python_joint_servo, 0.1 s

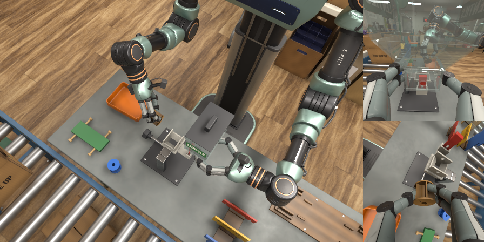R joints 7 0 109 30 -105 -20, 469 -123 966, 13 48 -87, 83 42 36, 16, tips 0 -17 144, 12 14 145, -12 18 146. L joints 15 11 77 93 -93 2, 497 87 1022, 0 -99 -14, -100 0 0, 55, tips 0 36 145, 12 -36 147, -12 -36 147. Torso joints 822. Base. Camera 787 153 1725, -41 -22 -88, -56 83 5
right.servo_j([0.126, -0.005, 1.905, 0.520, -1.841, -0.346])
right.gripper.move(0.016)
right.move_thumb(0.000, -0.017, 0.144)
right.move_index(0.012, 0.014, 0.145)
right.move_middle(-0.012, 0.018, 0.146)
left.servo_j([0.256, 0.193, 1.346, 1.620, -1.618, 0.027])
left.gripper.move(0.055)
left.move_thumb(0.000, 0.036, 0.145)
left.move_index(0.012, -0.036, 0.147)
left.move_middle(-0.012, -0.036, 0.147)
torso.move(0.822)
base.move(0.000, 0.000, 0.000)

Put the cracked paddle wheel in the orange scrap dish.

right.servo_j([0.081, 0.008, 1.958, 0.426, -1.834, -0.495])
right.gripper.move(0.001)
right.move_thumb(0.000, -0.011, 0.142)
right.move_index(0.012, 0.012, 0.145)
right.move_middle(-0.012, 0.011, 0.144)
left.servo_j([0.256, 0.193, 1.348, 1.621, -1.618, 0.028])
left.gripper.move(0.041)
left.move_thumb(0.000, 0.014, 0.139)
left.move_index(0.012, -0.017, 0.143)
left.move_middle(-0.012, -0.017, 0.143)
